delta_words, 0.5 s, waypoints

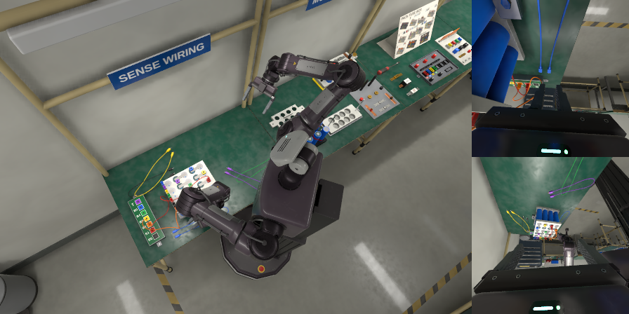R 164 1115 798, -41 74 -53, 79 0 -61, 110. L -133 1454 287, -59 73 -35, 50 0 -87, 21. Base. Camera 1560, 6 91 42, 100 -7 0

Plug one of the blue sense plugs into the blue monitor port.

R near 1 L left 62 down 83 near 31 cw 2 tipleft 1 B500500500
